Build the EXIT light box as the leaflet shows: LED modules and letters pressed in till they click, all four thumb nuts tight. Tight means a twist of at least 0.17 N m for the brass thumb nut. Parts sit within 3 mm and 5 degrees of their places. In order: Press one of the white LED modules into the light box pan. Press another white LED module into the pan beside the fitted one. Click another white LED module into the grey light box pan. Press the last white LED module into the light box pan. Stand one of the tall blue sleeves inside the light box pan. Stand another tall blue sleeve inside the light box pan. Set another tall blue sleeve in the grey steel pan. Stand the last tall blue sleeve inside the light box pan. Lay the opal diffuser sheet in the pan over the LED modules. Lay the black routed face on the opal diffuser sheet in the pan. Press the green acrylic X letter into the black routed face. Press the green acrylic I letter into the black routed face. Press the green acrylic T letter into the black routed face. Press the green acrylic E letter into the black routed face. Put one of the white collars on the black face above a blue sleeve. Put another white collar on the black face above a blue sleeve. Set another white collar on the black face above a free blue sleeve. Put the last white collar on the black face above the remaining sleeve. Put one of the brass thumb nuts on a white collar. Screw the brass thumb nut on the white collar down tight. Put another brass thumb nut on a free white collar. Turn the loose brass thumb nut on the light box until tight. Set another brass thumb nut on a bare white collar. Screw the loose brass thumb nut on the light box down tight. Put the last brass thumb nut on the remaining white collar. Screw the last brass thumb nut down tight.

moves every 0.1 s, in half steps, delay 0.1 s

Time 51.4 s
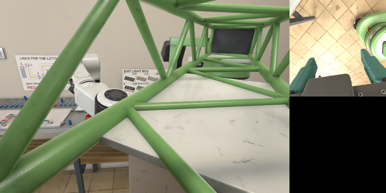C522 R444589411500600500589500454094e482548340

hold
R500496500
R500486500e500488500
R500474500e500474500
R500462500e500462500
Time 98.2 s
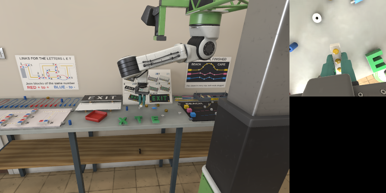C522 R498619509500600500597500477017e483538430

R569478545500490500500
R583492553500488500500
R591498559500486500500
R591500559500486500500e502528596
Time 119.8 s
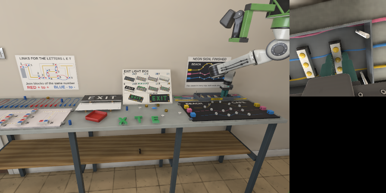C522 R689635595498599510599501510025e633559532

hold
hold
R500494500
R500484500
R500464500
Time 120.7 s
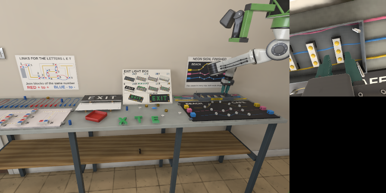C522 R689622595498599510599501510030e630555533

R452456475493500500540
R431476465491500499540
R417492457490500497540
R421508460490500497540e453500449
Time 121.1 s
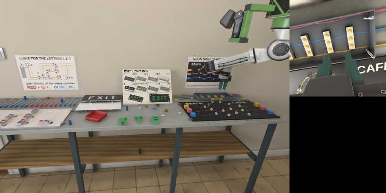C522 R677614589499600506599500510030e622550529

R437522467491500499540e466502458
R459536478494500501540
R479548488497500500540
R492554497500500500540
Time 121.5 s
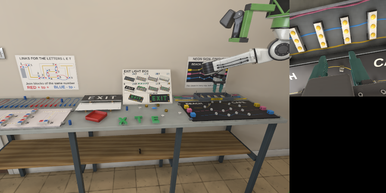C522 R666619583500600500599500510051e614551519

R497554500500500500538
R500544500
R502528501
R501516498
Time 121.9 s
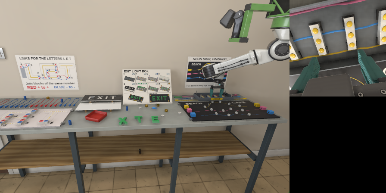C522 R665630583500600500599500510087e616557517

hold
hold
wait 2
R501498498
R502500494
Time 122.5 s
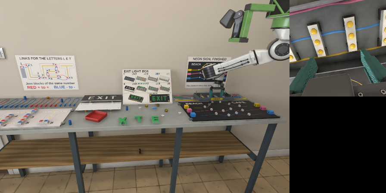C522 R665631583500600500599500510094e616558517

R502500487
R501500481e491496491
R502498480
R503500475497500500500
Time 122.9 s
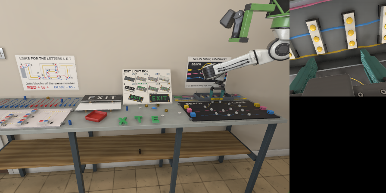C522 R665631581500600501599500510094e615558516

R503500475
R502500480
hold
hold
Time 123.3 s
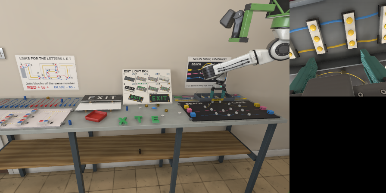C522 R666631578500600501599500511094e614558514

hold
R502490497
R501476498
R500454503
R496438502
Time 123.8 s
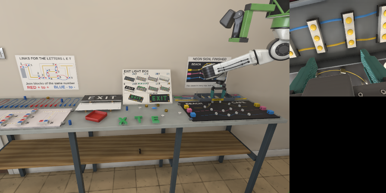C522 R666629577500600500599500511094e614557514

R484436491
R468444477500500500460e468468477
R448462460500502500460e456474451
R431480445500502500460e453482429
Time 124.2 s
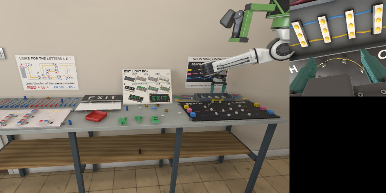C522 R662616575500600500599500510094e609551512

R421494435500502500500e453488412
R415498433500502500500
R413500432498502499464
R413500429497504500500
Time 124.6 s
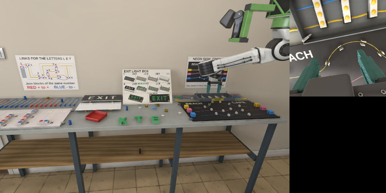C522 R646614562500600501600500509077e599548494

R414500431
R413500432500502500500e480478402
R413498432500502500500e486476403
R413498432500504500500e493476408
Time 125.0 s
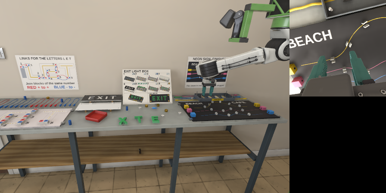C522 R630614549500600500600500507050e594545472

R420500437
R428500443
R447500457499502502500
R467500474
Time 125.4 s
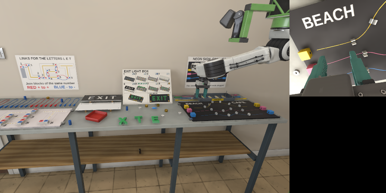C522 R612614535500600501600500505050e593541454

R485500487
hold
hold
hold
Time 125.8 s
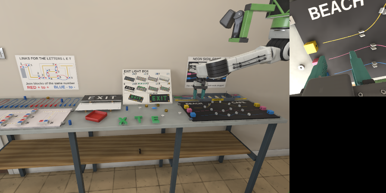C522 R606614530500600500600500504050e594540450

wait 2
B500501500
B499504500
B499506500
B499508500
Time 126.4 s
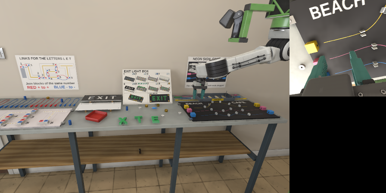C522 R605614530499600500600501504050e593540449

B498511500
B497513500
B497516500
B497518500
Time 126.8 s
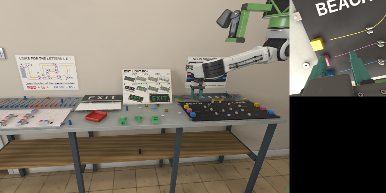C522 R600614528499600500600501504050e588540448

B497520500
B496523500
B495525500
B495527500
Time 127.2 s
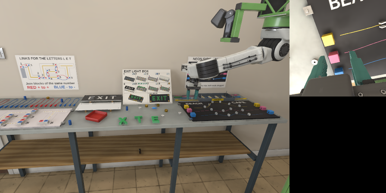C522 R590614525499600500600501504050e580540445

B495529500
B494531500
B494533500
B494535500
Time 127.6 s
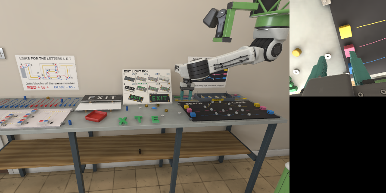C522 R577614521499600500600501504050e567540442

B493537500
B493538499
B493540499
B493542500
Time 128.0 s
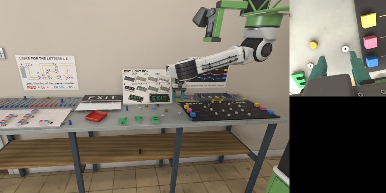C522 R561614517499600500600501504050e551540437

B492543500
B492544500
B492545500
B492546500
